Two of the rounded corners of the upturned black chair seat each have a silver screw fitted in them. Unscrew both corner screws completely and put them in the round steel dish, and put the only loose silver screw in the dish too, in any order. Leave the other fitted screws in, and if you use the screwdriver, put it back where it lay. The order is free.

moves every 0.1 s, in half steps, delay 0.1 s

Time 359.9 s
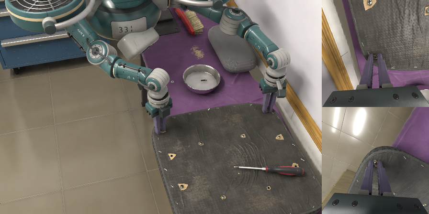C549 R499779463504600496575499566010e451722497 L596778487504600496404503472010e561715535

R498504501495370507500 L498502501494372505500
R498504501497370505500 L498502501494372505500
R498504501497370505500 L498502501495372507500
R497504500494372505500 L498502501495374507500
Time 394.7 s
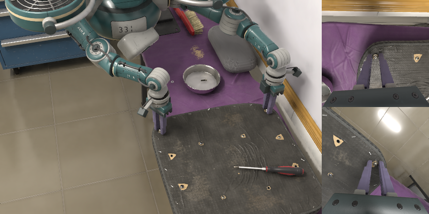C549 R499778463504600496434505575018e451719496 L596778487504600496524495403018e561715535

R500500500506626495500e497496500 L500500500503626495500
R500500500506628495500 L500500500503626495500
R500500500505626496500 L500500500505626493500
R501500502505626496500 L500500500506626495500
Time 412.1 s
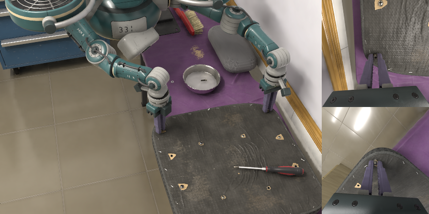C549 R499777463505600496559500581010e451721496 L596777487505600496411502454010e562714536

R497498502495374507500 L498500501495374507500
R497498500495374507500 L498500501494374505500
R497498500495374507500 L498500501494374505500
R497498500494374505500 L498500501494374505500
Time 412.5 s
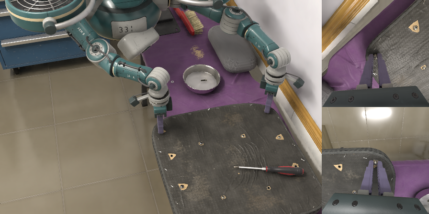C549 R499777463504600497479504598010e451720496 L596777487505600496474497403010e561714535

R497498500494374505500 L498500501495374507500
R497498500494374505500 L498500501495374507500
R497498500494374505500 L498500501495372507500
R497498500495374507500e498488497 L497500500495372507500
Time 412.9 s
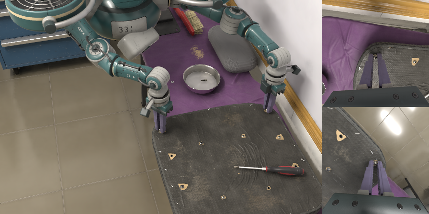C549 R499777463504600496414505551010e450719496 L596777487504600496553494416010e562715535

R499498498497372505500 L497500500497372505500
R499498498497372505514 L499500498497374505514
R499498498495372504508 L499500498494374505508
R499498498494390505500 L499500498494388505500
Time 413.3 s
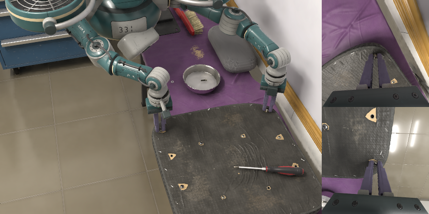C549 R499777463504600497405503470010e450718495 L596777487504600497598495483010e561715534

R499498498497466502500 L500500500498464501500
R500498500502552499500 L500500500502552499500
R500500500505610496500 L500500500505610496500
R500502500505624496500 L500500503506626495500
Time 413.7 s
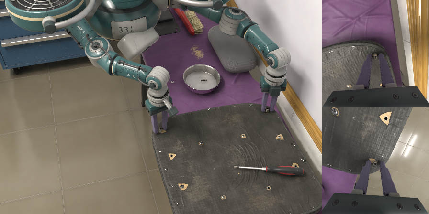C549 R499777463504600496408502462024e450718495 L596777487504600496600495492018e561715535

R500502500505626496500 L500500500506626495500
R500500500503626495500 L500500500506628495500
R501500502503626495500 L500500500505626496500
R500500500503626495500e498500497 L500500500503626495500
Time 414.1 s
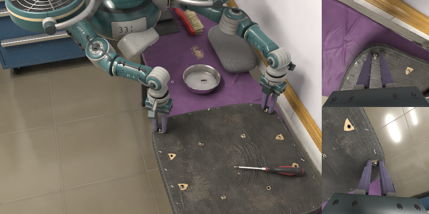C549 R499777463504600496409505542018e451719496 L596777487504600497561495421018e561715535

R500500500505628496500 L502498499503626495500
R500500500505628496500 L500500500505626493500
R500500500506626495500 L500500500506626495500
R500500500505626493500 L500500500506628495500
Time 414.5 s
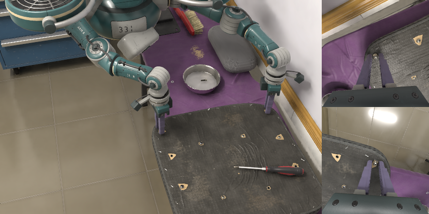C549 R499777463503600496471505596018e451719496 L596777487505600496483497402018e562714535

R500500500503626495500 L500500500505626496500
R500500500505628496500 L500500500503626495500
R501500502505626496500 L500500500505626493500
R500500500506626495500 L500500500505628493500
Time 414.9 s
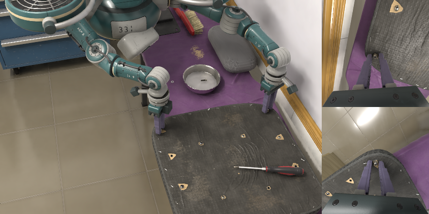C549 R499777463504600496551501586018e451720496 L596777487504600495416501446018e562714535

R500500500503626495500 L499500498506626495500
R497500500505628496500 L500500500505626496500
R500500500505626496500e498500501 L500500500506626495500
R500500500505626493500 L501500502506626495500
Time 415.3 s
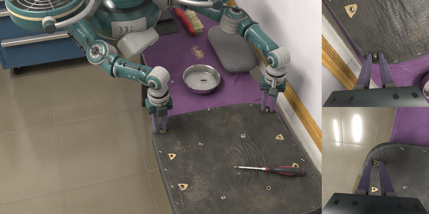C549 R499777463503600496598497520018e451721497 L595777487504600495404505526018e562714535

R500500500503626495500 L500500500506626495500
R500500500506626495500 L500500500505626496500
R500500500505626496500 L500500500505626496500
R500500500503626495500 L500500500505626493500
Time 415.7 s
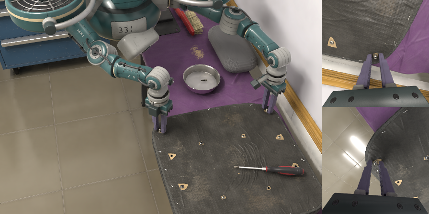C549 R499777463504600496581495441018e451722497 L596777487504600496455505589018e561714535

R500500500503626495500 L500500500505626493500
R500500500503626495482 L498500501506626495482
R500500500505626496500 L500500500506626495500
R500500500505618496500 L500500500505618496500
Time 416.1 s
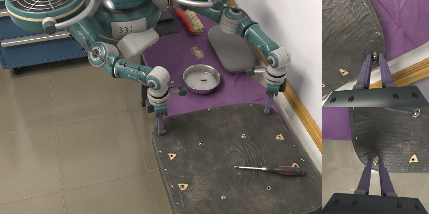C549 R499777463504600496510496401018e452723497 L596777487504600496536502593018e561714535

R500502500503578498500 L500500500503580498500
R500500500500536497500
R500500500e496498495 L500500500502508499500
Re495496494
